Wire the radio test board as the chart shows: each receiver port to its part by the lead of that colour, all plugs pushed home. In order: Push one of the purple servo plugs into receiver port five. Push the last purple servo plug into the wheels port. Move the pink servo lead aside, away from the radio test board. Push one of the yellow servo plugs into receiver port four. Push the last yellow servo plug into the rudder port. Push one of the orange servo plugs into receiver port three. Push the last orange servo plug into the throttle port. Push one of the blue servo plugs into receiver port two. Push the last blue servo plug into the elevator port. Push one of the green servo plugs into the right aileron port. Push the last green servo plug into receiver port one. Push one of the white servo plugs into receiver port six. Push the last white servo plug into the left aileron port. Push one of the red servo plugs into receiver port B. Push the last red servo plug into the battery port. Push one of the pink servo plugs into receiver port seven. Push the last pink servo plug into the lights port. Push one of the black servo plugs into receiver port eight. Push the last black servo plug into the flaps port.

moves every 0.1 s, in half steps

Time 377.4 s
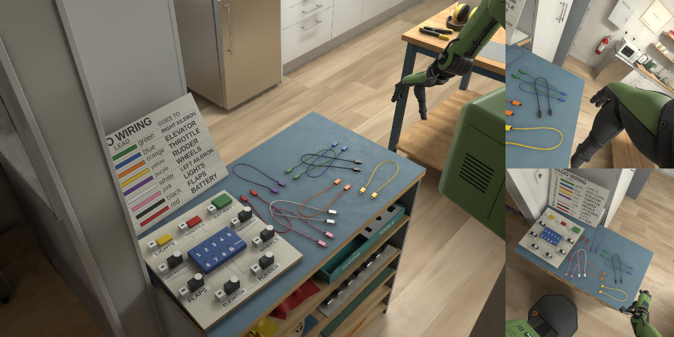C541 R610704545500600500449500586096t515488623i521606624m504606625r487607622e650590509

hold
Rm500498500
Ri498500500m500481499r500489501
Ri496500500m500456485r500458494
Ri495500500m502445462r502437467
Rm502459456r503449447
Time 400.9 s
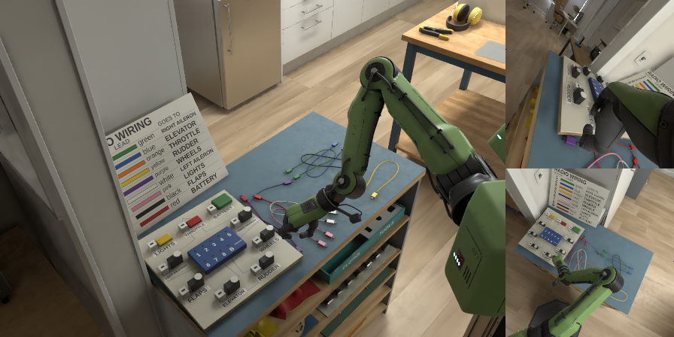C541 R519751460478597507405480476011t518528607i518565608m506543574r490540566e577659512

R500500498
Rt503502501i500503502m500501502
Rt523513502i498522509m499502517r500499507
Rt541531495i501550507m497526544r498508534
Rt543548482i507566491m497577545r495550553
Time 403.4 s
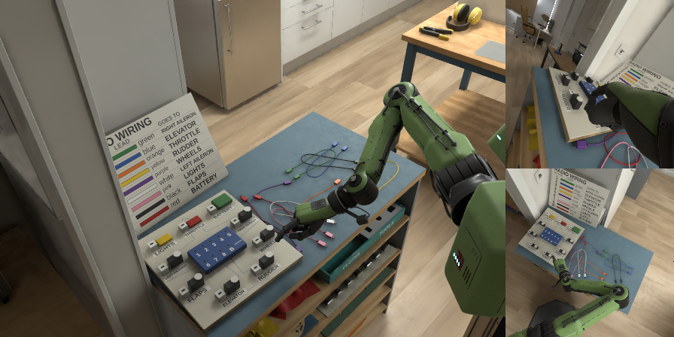C541 R522749457469594490405468499000t533579594i529610621m505541564r490538559e598684521

R506504491467522500500
R504504489469520498500
R504504489469520498500
R504504487467518498500
R503504483465516499500
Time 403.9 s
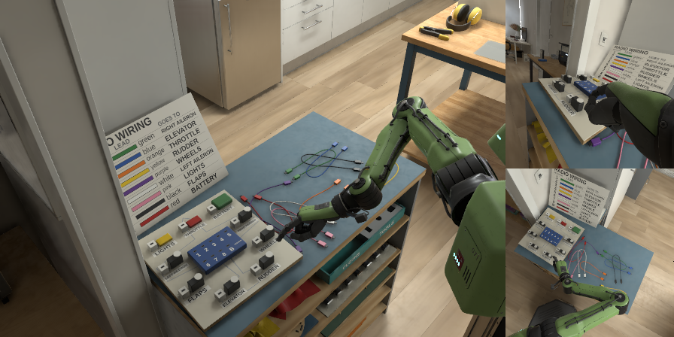C541 R523750454466589469407473525000t533579594i529610621m505541564r490538559e605696521

R500504480465510499500
R494508479464504501500
R488512480464498501500
R487514484466492503500
R486516489468486502500
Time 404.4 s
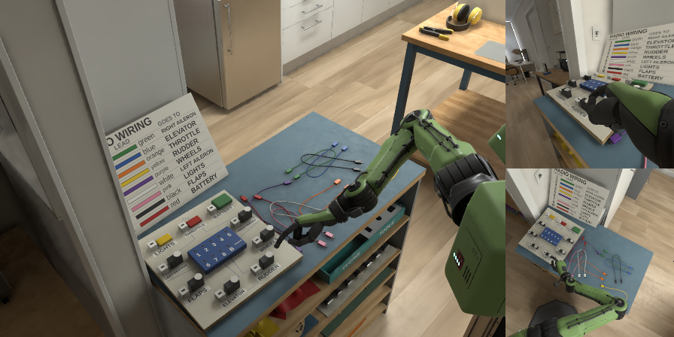C541 R521752448465575444408482534000t533579594i529610621m505541564r490538559e611705519

R487516494473480505500
R490514500477478507500
R495512505479476508500
R500508510481474508500
R505506515485472509500
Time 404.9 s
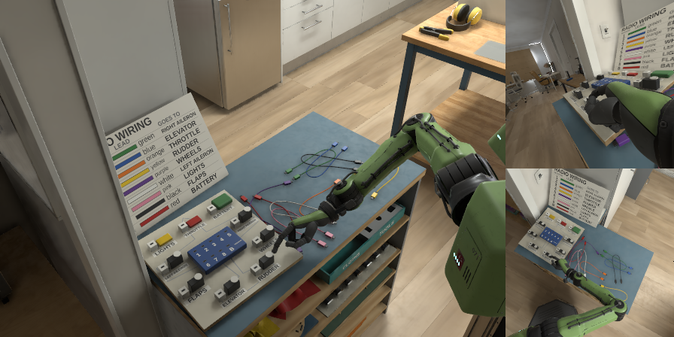C541 R520755448475559423403482518000t533579594i529610621m505541564r490538559e613708518

R508502519488472511500
R513500524490470512500
R516496531492468514500
R519494537496468513500
R522492541499468515500
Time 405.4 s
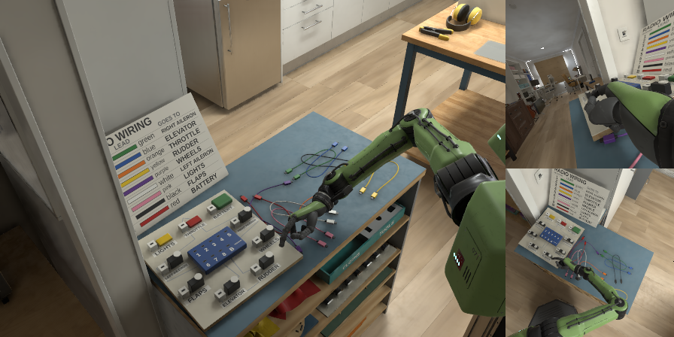C541 R524754455492551414405471491000t533579594i529610621m505541564r490538559e611705519

R524490542505468513500
R523488542511468514500
R518488539515470515500
R510490533520472517500
R505494527523474516500
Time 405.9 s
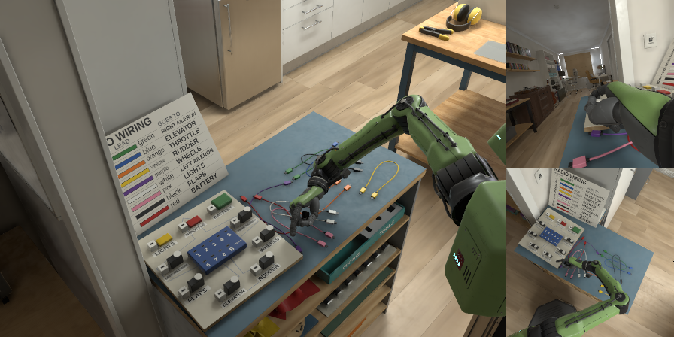C541 R529752466507561421415462463000t533579594i529610621m505541564r490538559e605695521

R502498522527476513500
R497500517527478513500
R495500515527478515500
R492500514527478515500
R492502512526478517500
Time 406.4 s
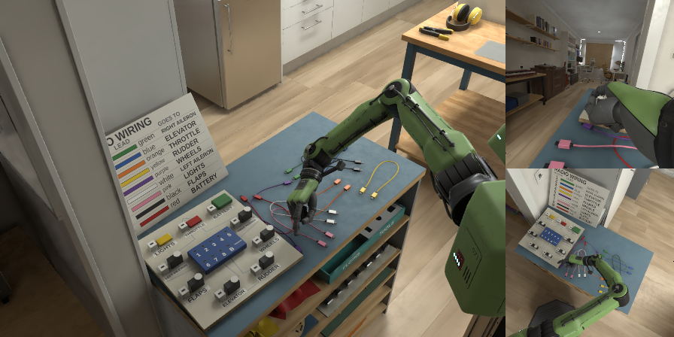C541 R529753471511580440430464439000t533579594i529610621m505541564r490538559e595681521

R492502510526478517500
R492504510524478518500
R489504508524476518500
R489504508524476518500
R489504506522476518500
